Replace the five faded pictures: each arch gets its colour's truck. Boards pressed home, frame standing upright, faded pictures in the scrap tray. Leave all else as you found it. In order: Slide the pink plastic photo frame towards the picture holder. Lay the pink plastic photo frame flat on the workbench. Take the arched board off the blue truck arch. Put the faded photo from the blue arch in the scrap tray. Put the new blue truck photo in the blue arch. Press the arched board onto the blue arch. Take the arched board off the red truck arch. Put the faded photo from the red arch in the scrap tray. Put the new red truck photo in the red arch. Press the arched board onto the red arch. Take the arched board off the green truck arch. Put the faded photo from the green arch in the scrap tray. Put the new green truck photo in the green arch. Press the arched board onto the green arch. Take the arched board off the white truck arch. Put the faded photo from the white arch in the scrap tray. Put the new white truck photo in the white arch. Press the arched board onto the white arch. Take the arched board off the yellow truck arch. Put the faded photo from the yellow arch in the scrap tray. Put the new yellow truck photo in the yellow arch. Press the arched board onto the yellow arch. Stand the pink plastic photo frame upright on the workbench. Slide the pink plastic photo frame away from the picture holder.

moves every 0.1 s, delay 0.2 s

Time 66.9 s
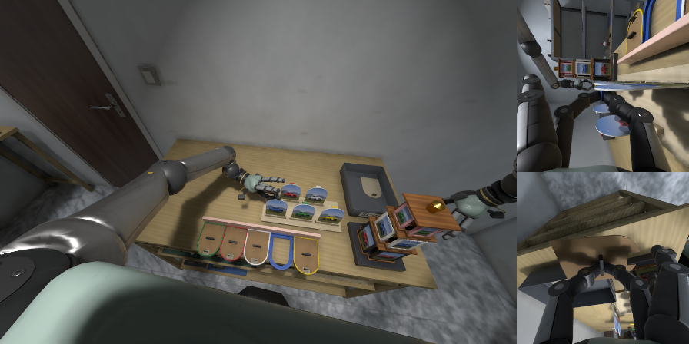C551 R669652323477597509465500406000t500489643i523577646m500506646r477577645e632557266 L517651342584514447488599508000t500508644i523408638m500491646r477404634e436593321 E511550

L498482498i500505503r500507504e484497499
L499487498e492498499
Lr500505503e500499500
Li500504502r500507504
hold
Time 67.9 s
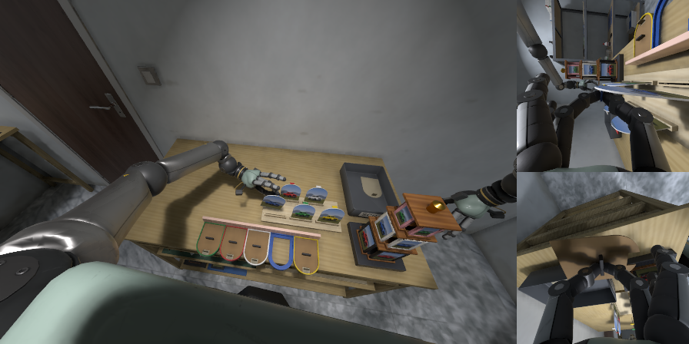C551 R669652323477597509465500406000t500489643i523577646m500506646r477577645e632556266 L514642340584516448489599512000t500507644i523418643m500491646r477419644e423592319 E511550

L475474464525504500500i500500499e448497471
L482479454528506501500e454494471
L490487446529508502500e461492473
Rm500479489 L497496440529509502500i500503501
L505506441529511502500
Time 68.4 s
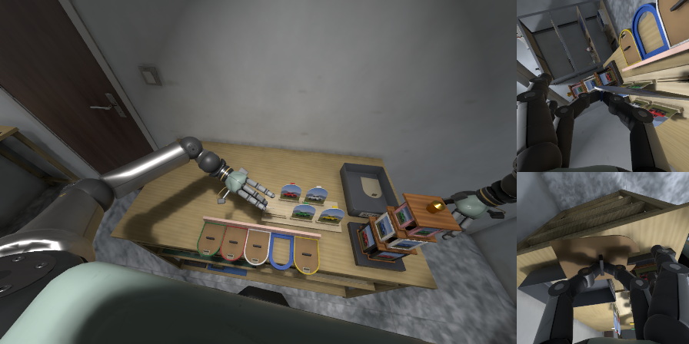C550 R669652323477597509465500406000t500489643i523577646m500506646r477577645e633557267 L503630322580540455489584554000t500507644i523420644m500491646r477421645e394592304 E511550

L512516445529512503500
L518526452527513504500
L523536459527515504500
L525543469526516505500
L526547479525515506500
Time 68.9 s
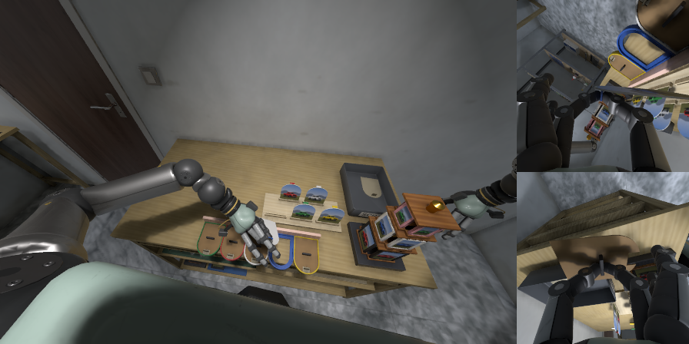C550 R669652323477597509465500406000t500489643i523577646m500507647r477577645e632557267 L509639294568565467502544590000t500507644i523422645m500491646r477421645e387592297 E511550

L525546487520513506500
L519538493511507504500
L512526497
L505512499501500500500
hold
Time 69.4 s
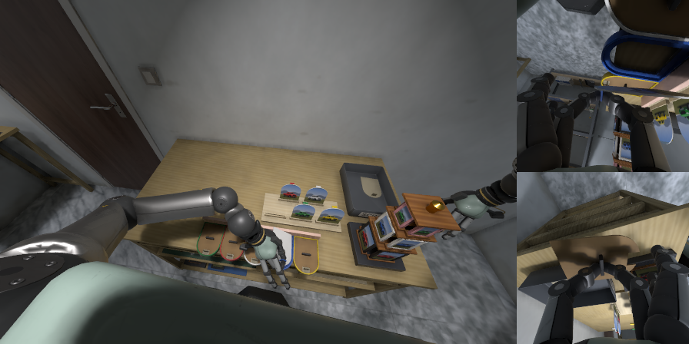C550 R669653323477597509465500406000t500489643i523577646m500507647r477577645e632557267 L521663286556580478520513597000t500507644i523423645m500491646r477421645e405607301 E511550

hold
hold
hold
hold
L499499500
hold
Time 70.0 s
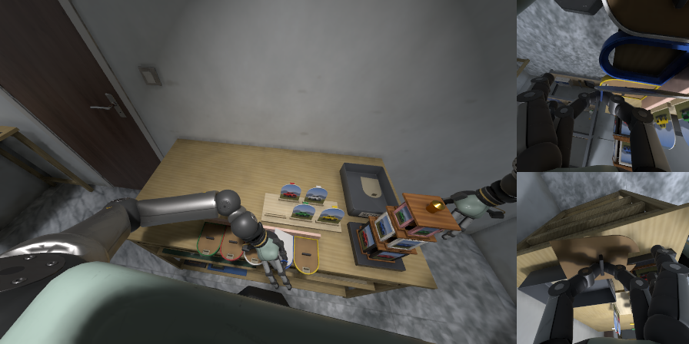C550 R669652323477597509465500406000t500489643i523577646m500507647r477577645e632557267 L522664286556580478520513597000t500507644i523423645m500491646r477421645e407608300 E511550

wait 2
L498507499502501500500
L497513498503501500500
L498513498
L499511500
L500508503499500499500
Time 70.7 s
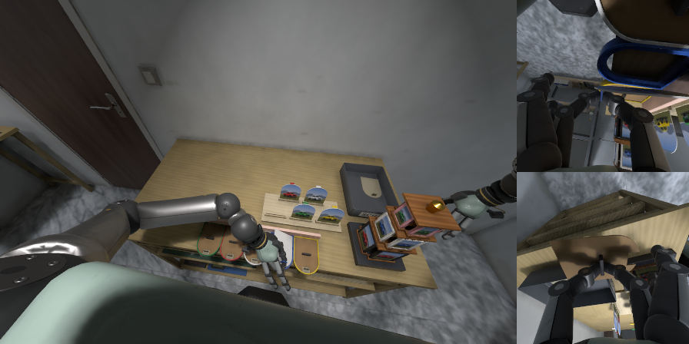C550 R669652323477597509465500406000t500489643i523577646m500507647r477577645e632557267 L521668286556581479521510597000t500507644i523423645m500491646r477421645e407609299 E511550

L500506505498500500500
L499507504498500500500
L497509503498500500500t500494498m500513494
L496510501
L496509500
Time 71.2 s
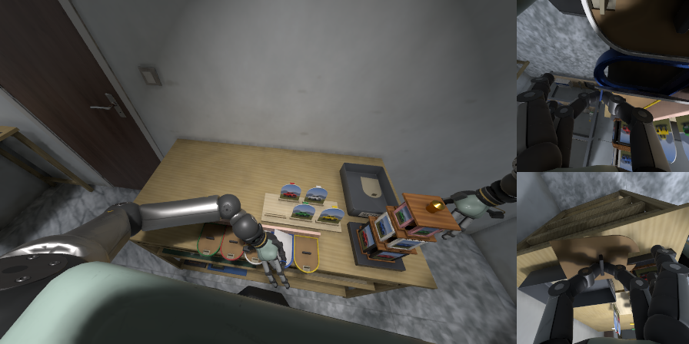C550 R669652323477597509465500406000t500489643i523577646m500507647r477577645e632557267 L522673288556580477521513597000t500507644i523423645m500491646r477421645e407610298 E511550

L496509499
L496508498
L496506497501500500500t500495498m500511495
L496503496502500500500m500512495
L496502496t500494497m500513494
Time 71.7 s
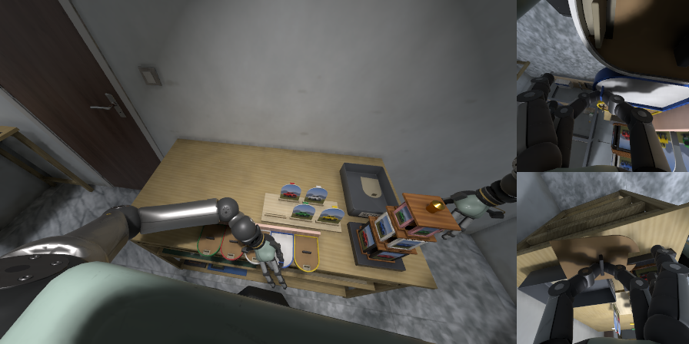C550 R669652323477597509465500406000t500489643i523577646m500507647r477577645e632557267 L520677288556580477521513597000t500507644i523423645m500491646r477421645e406611296 E511550

hold
hold
R495485505 Lt500495498m500509496
R490473513 L497501498t500498500m500503499
R480469527 Lt500501500m500499500
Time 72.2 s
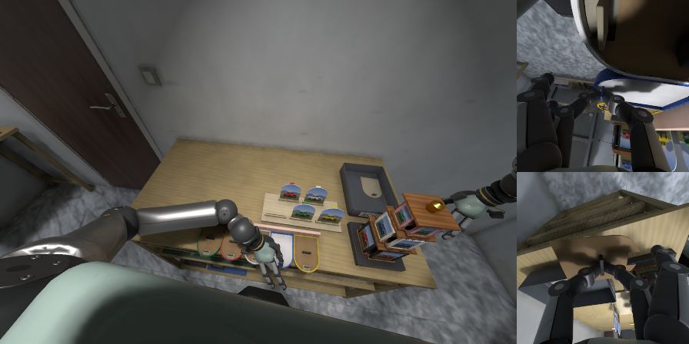C550 R669652323477597509465500406000t500489643i523577646m500507647r477577645e632557267 L520677288556580478521512597000t500507644i523423645m500492646r477421645e405611295 E511550

R471475538499499500500
R464482544499498500500 L498501498t500501500m500499500
R460488544499498500500 Lt500501500m500498500
R456491541499498501500 Lt500504500m500496500
R454492536499498501500 Lt500510500i500492496m500491500r500492496
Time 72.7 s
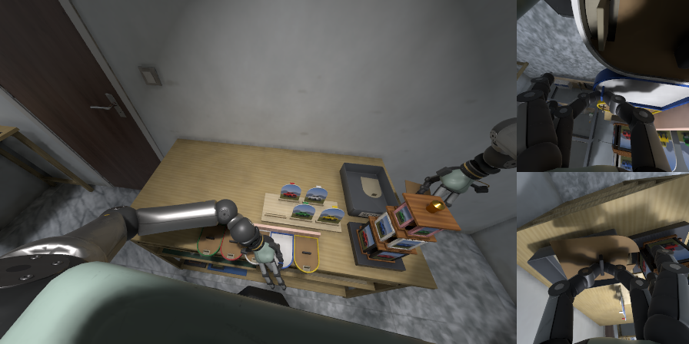C550 R656640342476597508467499406000t500489643i523577646m500507647r477577645e624552279 L520677287556580478521512597000t500509644i523423645m500491646r477421645e405611295 E511550

R450492530500498501500 Lt500516501i500486492m500486501r500486492
R448492524500498500500e489491510 L498499498t500521500i500486492m500481501r500486492
R443493516499497501500e498486501 L498492498t500520501i500487491m500480502r500489493
R441493507499497501500e507488493 L496485499t500517500i500490493m500481502r500492494
R442491498499498501500t500515493i500501500m500476487e514491489 L484482505501500501500t500504501i500492495m500498501
